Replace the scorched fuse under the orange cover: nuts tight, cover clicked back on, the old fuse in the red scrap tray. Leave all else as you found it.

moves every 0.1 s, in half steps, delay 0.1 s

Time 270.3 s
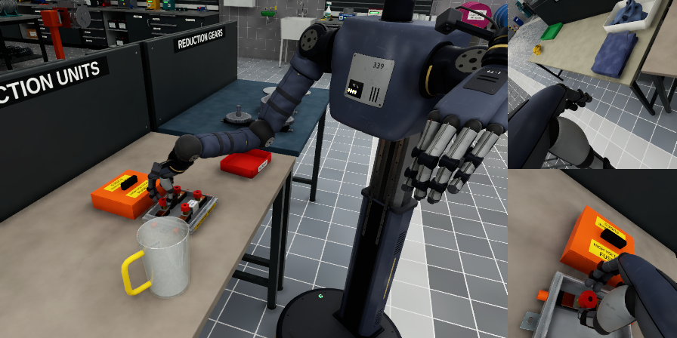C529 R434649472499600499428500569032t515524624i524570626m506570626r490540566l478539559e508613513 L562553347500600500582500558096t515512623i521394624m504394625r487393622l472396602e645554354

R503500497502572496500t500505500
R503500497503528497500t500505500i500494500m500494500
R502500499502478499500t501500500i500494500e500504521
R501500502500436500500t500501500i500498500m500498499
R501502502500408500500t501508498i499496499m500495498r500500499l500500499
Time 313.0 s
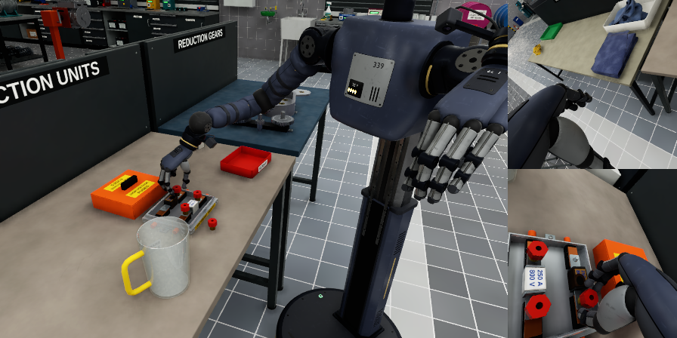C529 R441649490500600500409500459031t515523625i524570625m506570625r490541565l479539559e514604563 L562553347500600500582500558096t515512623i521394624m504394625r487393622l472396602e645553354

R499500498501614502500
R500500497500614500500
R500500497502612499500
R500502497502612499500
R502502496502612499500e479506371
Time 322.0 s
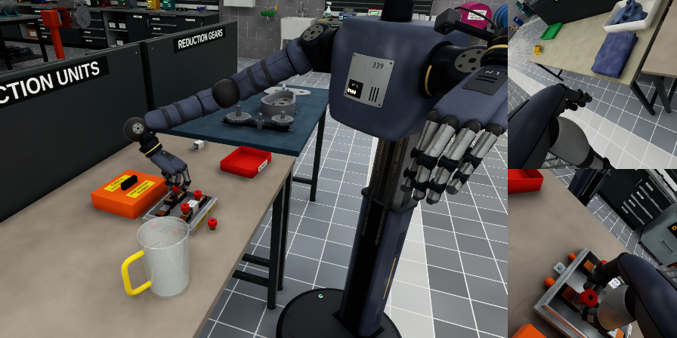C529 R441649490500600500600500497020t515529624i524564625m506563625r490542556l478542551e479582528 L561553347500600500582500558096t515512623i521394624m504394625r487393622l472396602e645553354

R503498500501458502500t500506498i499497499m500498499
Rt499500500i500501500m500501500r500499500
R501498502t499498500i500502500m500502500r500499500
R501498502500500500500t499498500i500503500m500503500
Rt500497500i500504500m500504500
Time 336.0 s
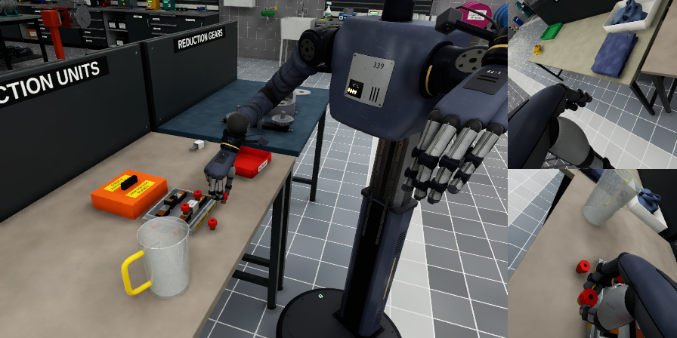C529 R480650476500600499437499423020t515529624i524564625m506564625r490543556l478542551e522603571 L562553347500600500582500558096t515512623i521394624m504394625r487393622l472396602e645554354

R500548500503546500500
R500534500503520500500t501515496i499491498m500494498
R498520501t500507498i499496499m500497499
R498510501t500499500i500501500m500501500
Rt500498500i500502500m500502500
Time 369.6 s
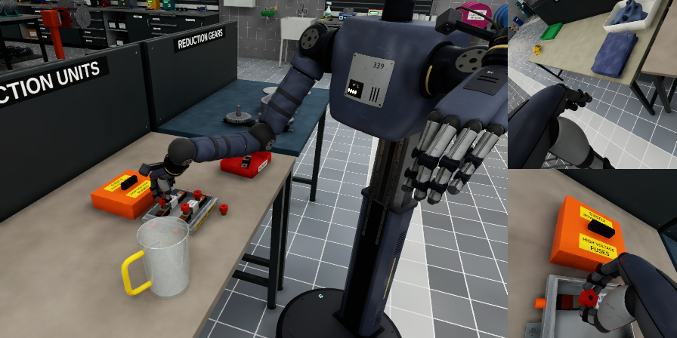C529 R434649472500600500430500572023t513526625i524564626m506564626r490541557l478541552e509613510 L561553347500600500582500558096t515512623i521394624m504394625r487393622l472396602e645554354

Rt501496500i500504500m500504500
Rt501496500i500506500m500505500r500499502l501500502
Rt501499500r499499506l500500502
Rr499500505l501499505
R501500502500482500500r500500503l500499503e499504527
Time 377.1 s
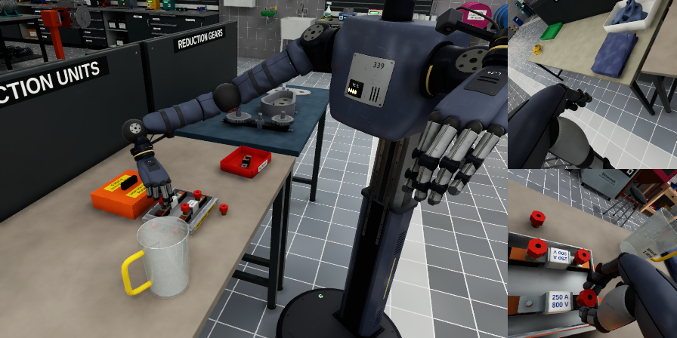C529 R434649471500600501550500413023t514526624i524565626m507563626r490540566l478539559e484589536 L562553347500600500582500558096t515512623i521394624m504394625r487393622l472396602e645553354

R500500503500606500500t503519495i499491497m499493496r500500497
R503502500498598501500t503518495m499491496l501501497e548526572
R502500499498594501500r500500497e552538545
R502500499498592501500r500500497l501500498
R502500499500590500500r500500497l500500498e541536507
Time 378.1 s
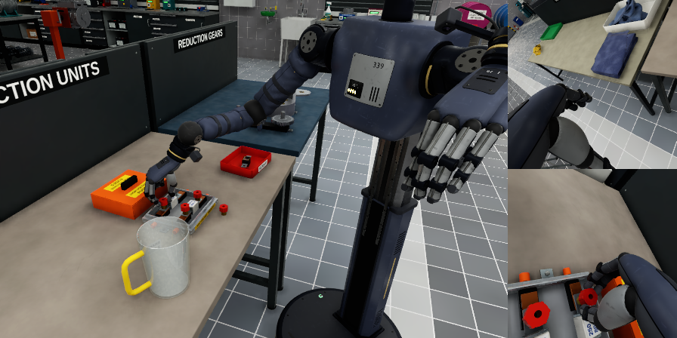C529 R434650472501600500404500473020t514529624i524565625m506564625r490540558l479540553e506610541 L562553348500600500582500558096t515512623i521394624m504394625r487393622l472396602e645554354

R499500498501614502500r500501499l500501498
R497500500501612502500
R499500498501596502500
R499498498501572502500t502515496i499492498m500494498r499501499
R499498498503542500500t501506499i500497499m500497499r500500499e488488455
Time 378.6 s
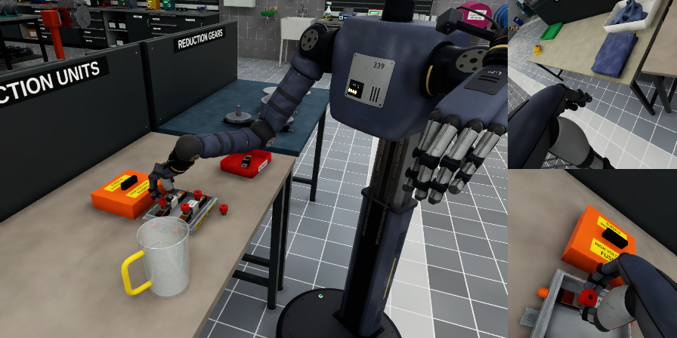C529 R435650472500600499422500562020t514529624i523564626m506563625r490541557l478542551e509613513 L562553347500600500582500558096t515512623i521394624m504394625r487393622l472396602e645554354

R497498500t500499500i500501500m500501500r500499500
R497496500500504500500t501498500i500502500m500502500r500499501l500500501
Rt501497500i500503500m500503500r500500501
Rt501497500i500504500m500504500
Rt501497500i500504500m500504500r500500503l501498502
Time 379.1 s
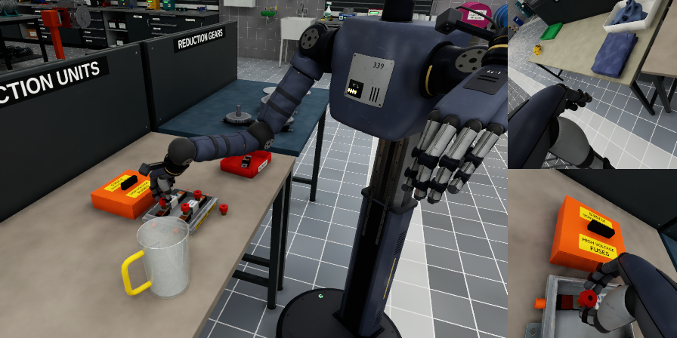C529 R434649472500600500430500572026t514525625i524567626m506566625r490541557l478542552e508612511 L562553347500600500582500558096t515512623i521394624m504394625r487393622l472396602e645554354

Rr500500504l500499503
R501502502500498500500t500499500r500499503l501498505
R501502502500482500500r500500502l500500503
R500500500500458500500m501501500r500500502
R500498500500428500500r500500502l500500502
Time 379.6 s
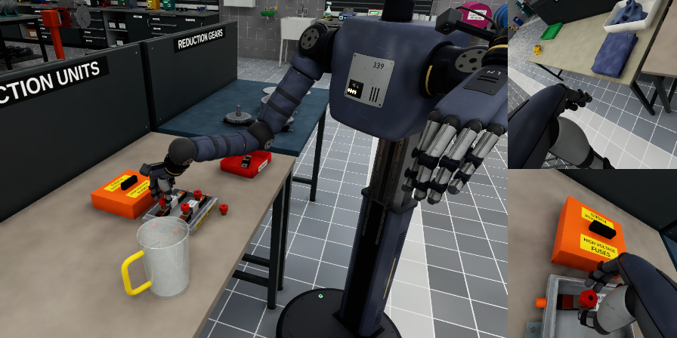C529 R434649471500600500424500565032t515523625i524570626m506569625r490541561l478540556e508613516 L561553347500600500582500558096t515512623i521394624m504394625r487393622l472396602e645554354

R500500503500404500500t500501500r500500502
R500502503500392500500r500500502e493486619
R501500502500388500500r500500502l500500502
R503500500500386500500r500500502
R500500500499388498500
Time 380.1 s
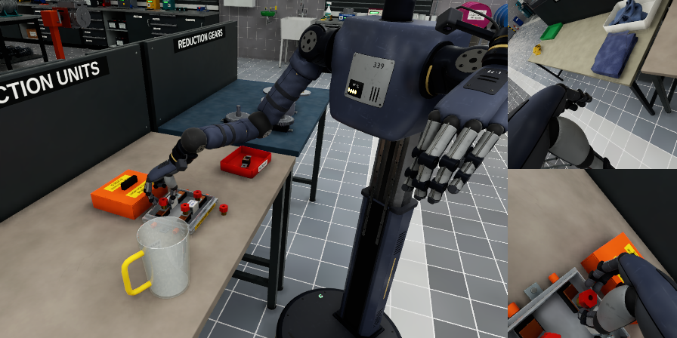C529 R434650472500600501402500479032t515524625i524570626m507570625r490541565l478540559e506608543 L562553348500600500582500558096t515512623i521394624m504394625r487393622l472396602e645553354

R500498500497396500500
R498498501497404500500l501499500
R498498501497408500500
R496498501499412498500
R496498501499414498500
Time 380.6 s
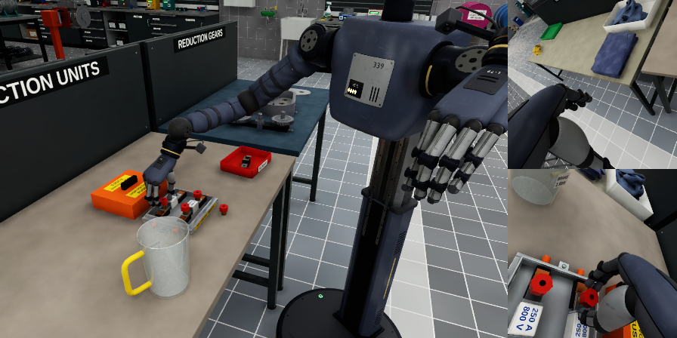C529 R435650472500600501457501410032t515524625i524570626m507570625r490541566l479539560e494594552 L562553347500600500582500558096t515512623i521394624m504394625r487393622l472396602e645553354

R497498500499410498500
R499498498499404498500
R500498497500396500500
R499500498498390501500
R500500500500400500500t500506500i500494500m500495500
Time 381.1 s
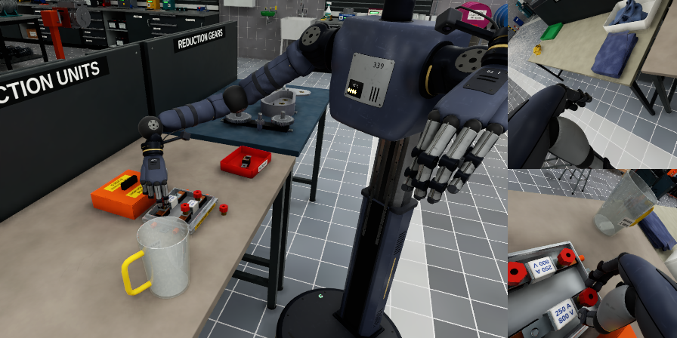C529 R434650472500600501542501409032t515524625i524570626m507570625r490541566l479539559e483588532 L561553347500600500582500558096t515512623i521394624m504394625r487393622l472396602e645553354

R500498500500422500500
Rt500506500i500494500m500495500
R501500502503512500500t500501500i500498500m500495500
R501500502501558502500m500495500
R500502503500590500500t500503499i500498499m500499499e537538611
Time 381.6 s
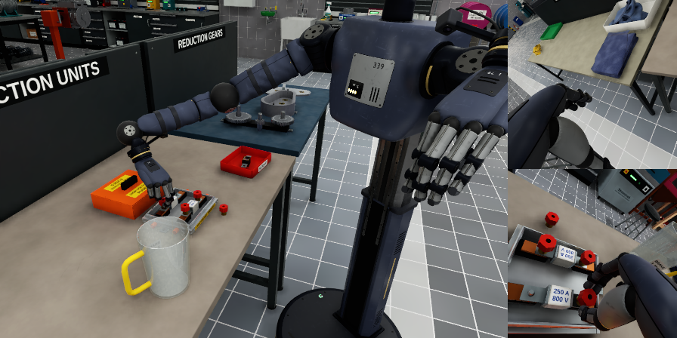C529 R434650471500600501570501428023t515527625i524565626m507564626r490541566l479539559e481586527 L561553347500600500582500558096t515512623i521394624m504394625r487393622l472396602e645553354

R500500503500604500500t501511498i499495499m499498499
R500500503500606500500t502517495i499492497m499494497r500500497l500500498
R501500502498602501500t503520494i498489497m499491496e550526583
R502500499498596501500l501500497e555536555
R502500499498592501500r500500497l501501497
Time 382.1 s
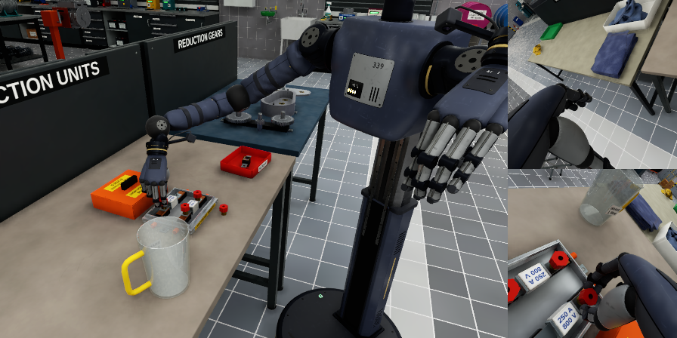C529 R434650472500600501486501401020t514530624i524565626m506564625r491540563l479539558e493594550 L561553347500600500582500558096t515512623i521394624m504394625r487393622l472396602e645554354

R502500499498592501500e546536516
R502500499498590501500r499500497l500500498
R500500497498594501500r499500497l500500498
R500500497501602502500
R499500498501610502500m500492497r500501497l500501498
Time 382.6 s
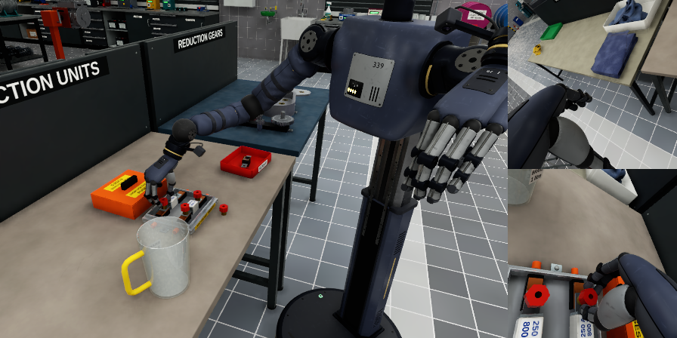C529 R434650472501600500416500445020t514529624i524564626m506564625r490540559l479539554e504606547 L561553348500600500582500558096t515512623i521394624m504394625r487393622l472396602e645553354

R499500498501614502500
R499500498501614502500
R497500500501614502500r500501499l500501499
R497498500501606502500
R499498498503584500500
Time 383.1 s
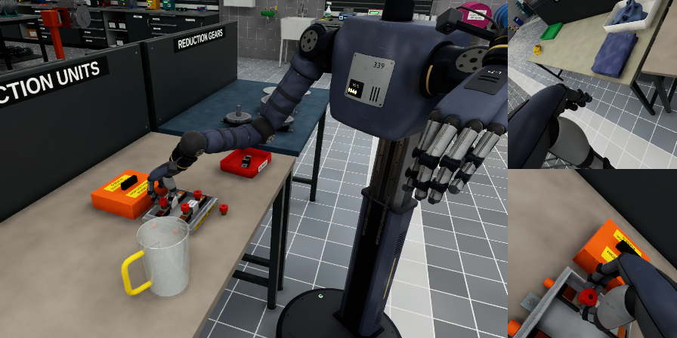C529 R435650472500600499410501543020t514529625i524564626m506563625r490542557l478541552e510614519 L562553347500600500582500558096t515512623i521394624m504394625r487393622l472396602e645553354

R499498498503558500500t502512497i499494498m500496498
R497496500503528500500t501502500i500499500m500499500
Rt500499500i500501500m500501500
Rt501498500i500503500m500502500
Rt501497500i500504500m500504500
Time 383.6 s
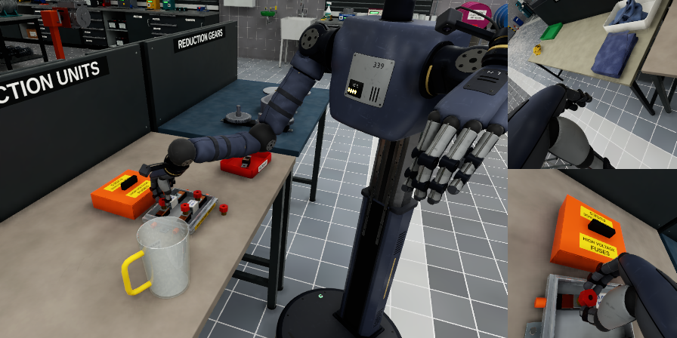C529 R434650472500600500430500571023t513527625i524565626m506565625r490542557l478541552e509613510 L562553347500600500582500558096t515512623i521394624m504394625r487393622l472396602e645553354

Rt501496500i500506500m500505500r500499502l500499501
Rt501497499i500504500r500498503l500499504
Rr500499506l500499503
Rt501500500
R500500500500484500500r500500503l501498503
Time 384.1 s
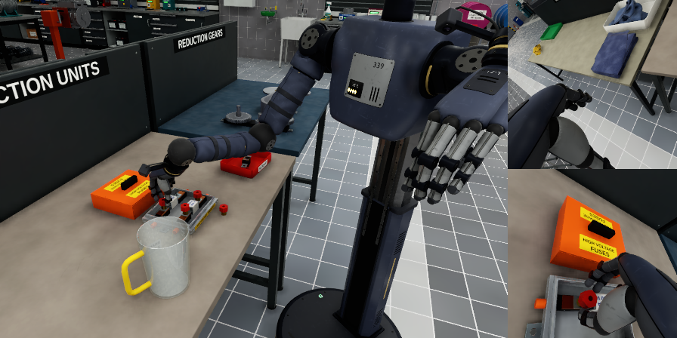C529 R434649472500600501430500571033t514523624i524571626m506570625r490540561l478540555e509613510 L561553347500600500582500558096t515512623i521394624m504394625r487393622l472396602e645553354

R500500500500462500500r500500502e503508547
R501500502500432500500r500500502l501499503
R501502502499406498500r500500502
R501500502499392498500i500499500r500500502e496490619
R501500502500388500500l500500501
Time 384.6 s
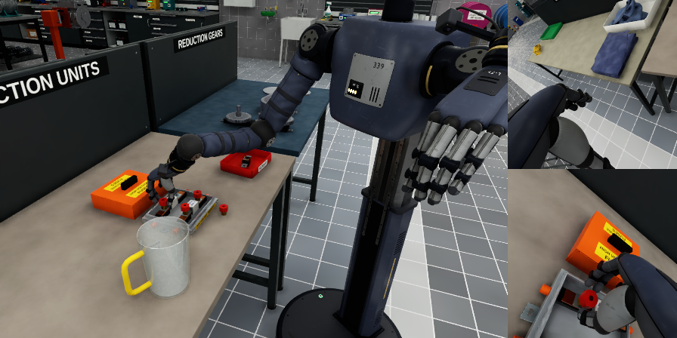C529 R434650471500600501403500523032t515523625i524571626m506570625r490540565l479538558e509613530 L562553347500600500582500558096t515512623i521394624m504394625r487393622l472396602e645553354

R501500502498386501500
R500500500497386500500l500501501
R500498500499394498500
R498498501499402498500
R498498501497406500500
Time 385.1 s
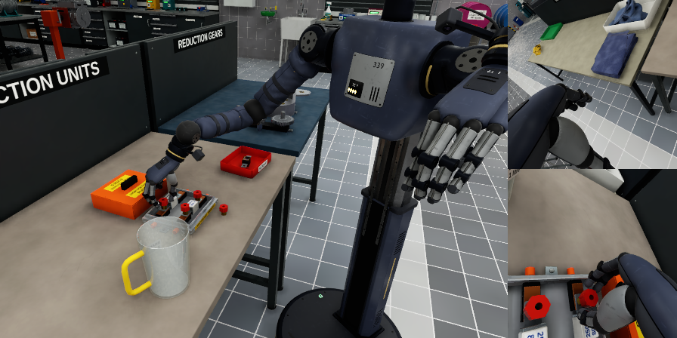C529 R435650471500600502429501430032t515523625i524570626m506570625r490540566l479539559e499600552 L562553347500600500582500558096t515512623i521394624m504394625r487393622l472396602e645553354

R497498503497408500500
R496498501499410498500
R497498500499406498500
R500498497499402498500
R499498498500396500500
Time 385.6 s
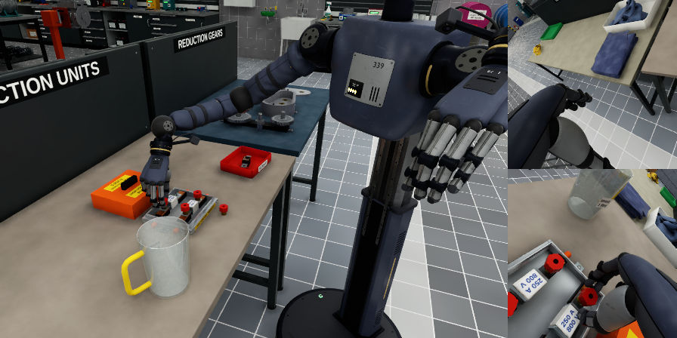C529 R434650472500600501507501400032t515523625i524570626m506570625r490540566l479539559e488592543 L562553347500600500582500558096t515512623i521394624m504394625r487393622l472396602e645553354

R499500498500390500500t500502500i500498500
R499498498500402500500t500506500i500494500m500495500
R502498499500424500500i500494500
R501498502500468500500t500506500i500494500
R501500502500516500500t500501499i500499499m500495500
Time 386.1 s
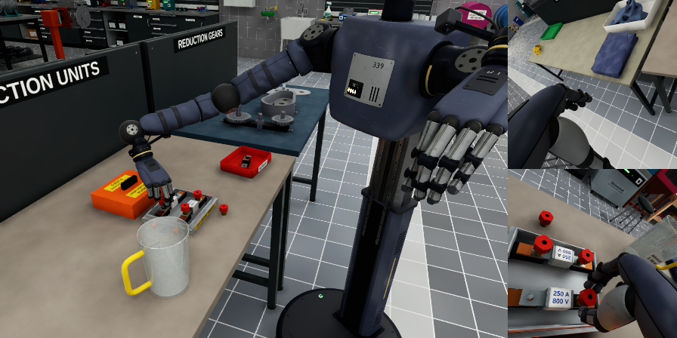C529 R434650471500600500577500437024t515527625i524565626m506566625r490540566l479539559e479583520 L561553347500600500582500558096t515512623i521394624m504394625r487393622l472396602e645553354

R500502503501560502500m500495500
R500500503501592502500t500501499e537540611
R500500503500606500500t501507499i499496499m500499499
R500500503497606500500t501513498i499492499m500496498r500500498l500500498
R501500502498602501500t502519495i499489498m500493496r500500497e549524582
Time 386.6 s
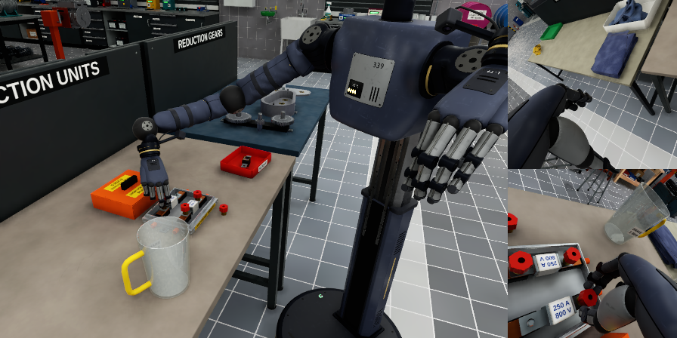C529 R434650472500600501520501402022t515528624i524565625m506564626r490540566l479539559e488592544 L561553347500600500582500558096t515512623i521394624m504394625r487393622l472396602e645553354

R501500502498594501500m500492496l501500497
R500500500498590501500t502518495i498489497m500491496r500500497e537520540
R502500499500588500500r500500497l501501498
R502500499500588500500t503517495l500500498
R502500499498594501500r500500497l500500498e542552475
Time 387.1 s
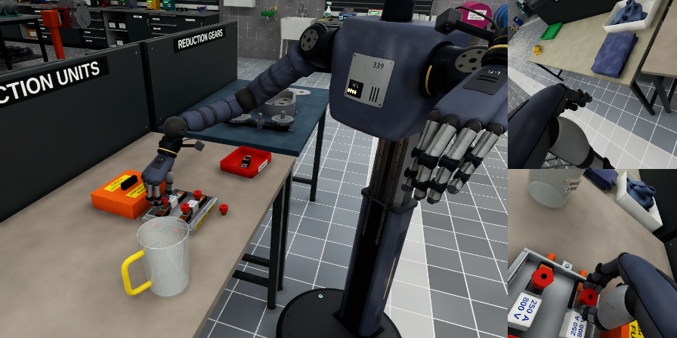C529 R434650472501600501440501420020t514529624i524564626m506564625r490540561l479540556e498598553 L561553347500600500582500558096t515512623i521394624m504394625r487393622l472396602e645554354

R502500499500604503500
R499500498501610502500t504518495r500501497l500501498
R499500498501614502500
R499500498501614502500
R499500498501614502500r499501499l500501498
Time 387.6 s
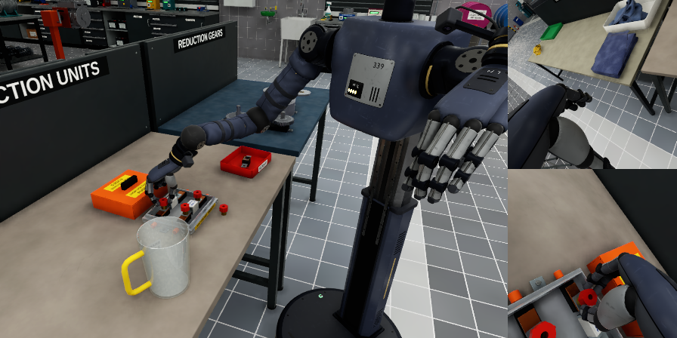C529 R434650472500600499400500504020t515529625i524564626m506563625r491541558l479541553e508612532 L562553347500600500582500558096t515512623i521394624m504394625r487393622l472396602e645554354

R499500498503604500500e499504385
R499500498503584500500
R499498498501558502500t502511497i499494498m500495498
R499498498501528502500t501502500i500499500m500499500l500500501
R497496500t500499500i500501500m500501500
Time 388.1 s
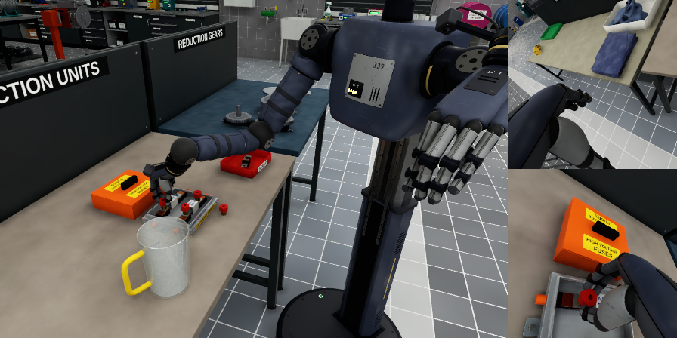C529 R435650472500600500429500571020t514528625i524564626m506563625r490542557l478541551e508612512 L562553347500600500582500558096t515512623i521394624m504394625r487393622l472396602e645554354

Rt500498500i500503500m500502500
R499498498t501497500i500504500m500504500r501500500
Rt501496500i500507500m500506500r501499501l501499501
Ri500505500r500499504l501498503
Rt500499500i499502500l500499502
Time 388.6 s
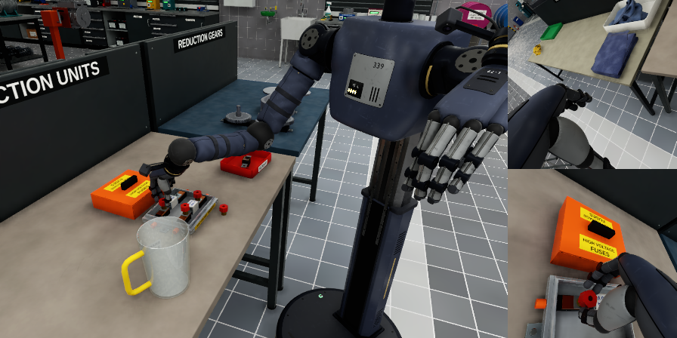C529 R434649471499600500430499571031t515523625i524569626m506569625r491541558l478541552e508612512 L562553347500600500582500558096t515512623i521394624m504394625r487393622l472396602e645554354

Rl500499505
R501500502500490500500t500501499r500501504
R501500502500468500500l501499504
R500500500500442500500r500501503
R498500501500414500500r500500502e500500595
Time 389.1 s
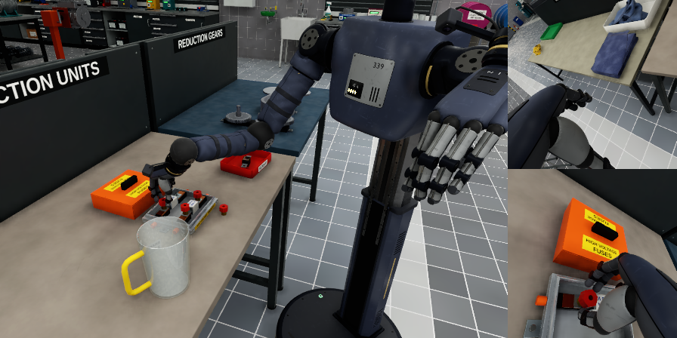C529 R434649471499600500419499559032t515523624i523570626m506570625r490541564l479539558e508613518 L561553347500600500582500558096t515512623i521394624m504394625r487393622l472396602e645554354

R500500503500394500500l500500501
R501500504500388500500r500499501
R501500502499388498500r500499501
R502500499499388498500
R499500498499392498500
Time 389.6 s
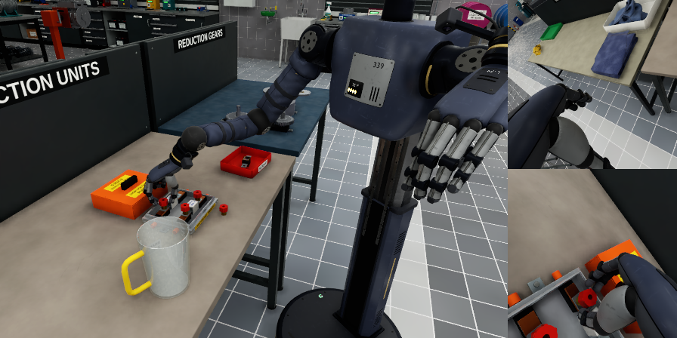C529 R434650472500600501406500467032t515523624i523570626m506570625r490540566l478539560e504606546 L562553348500600500582500558096t515512623i521394624m504394625r487393622l472396602e645553354

R498500501499400498500
R498498501497408500500
R498498501497412500500e454450508
R497498503499414498500
R496496501499412498500
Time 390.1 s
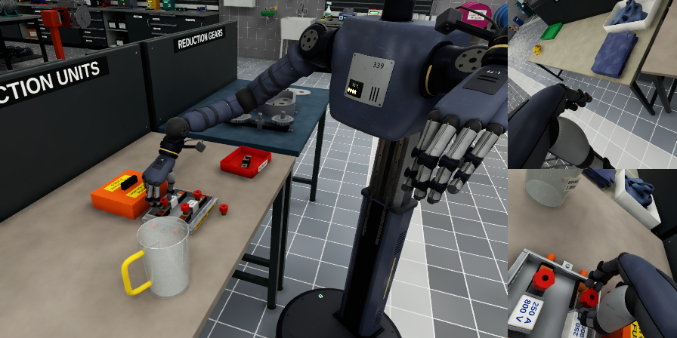C529 R435650472500600501466501406032t515523624i523570626m506570625r490540566l479539560e492592552 L562553347500600500582500558096t515512623i521394624m504394625r487393622l472396602e645553354

R499498498499406498500
R499498498498398501500
R499500498498392501500
R499500498500394500500t500504500i500493499m500495500
R499498498502414499500
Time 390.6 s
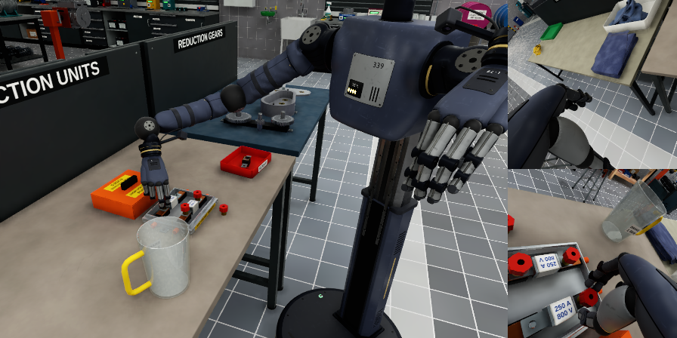C529 R434650472499600500553500415032t515523624i523570626m506570625r490540566l479539560e481586529 L561553347500600500582500558096t515512623i521394624m504394625r487393622l472396602e645553354

R500498500502444499500i500494500m500495500
R501498502501492502500t500503500i501500500m500495500
R500500503501538502500t500499500m500495500
R500500506500576500500i500501500m500495500
R501500504500598500500t501506499i499496499m500497499
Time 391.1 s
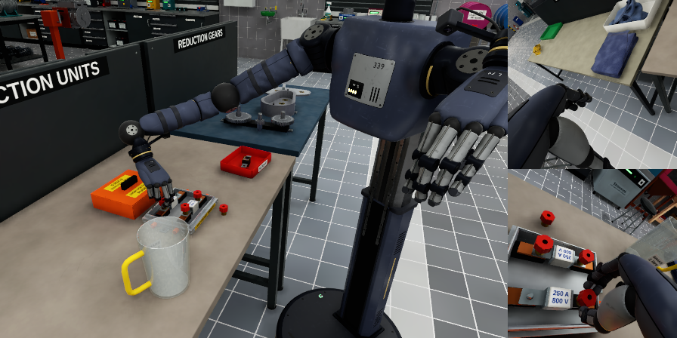C529 R434650471500600500564501423024t514526624i524566625m506563626r490540566l479539560e482587530 L562553347500600500582500558096t515512623i521394624m504394625r487393622l472396602e645553354

R500500503500606500500t502518495i498490497m500492496r500500498l500501498e546528613
R500502503500606500500t503528490i498485495m499486493r500500497l501500497
R503502500498604501500t503529489i498484495m499485492l501501497e550526573
R502500499498602501500m499485493r500500497l501501497e565554536
R500500500498600501500r500500497e571570503
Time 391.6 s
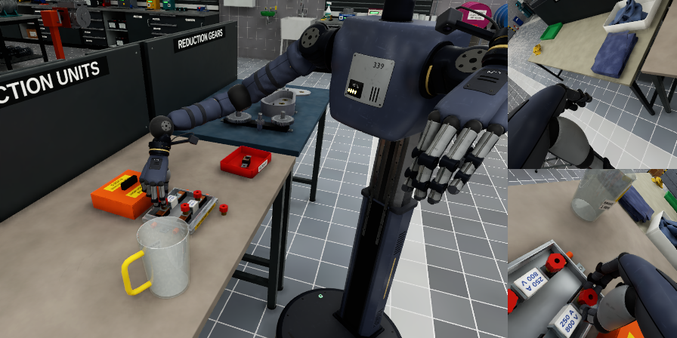C529 R434650472500600501475501403019t514529624i524563625m505563625r490540563l479540557e495596551 L561553347500600500582500558096t515512623i521394624m504394625r487393622l472396602e645554354

R500500500498598501500t504529489l500500498
R500500500500600503500r500500497l500500498e555558466
R499500498501606502500
R500500500500598500500r500501497l500501498
R500500500500578503500
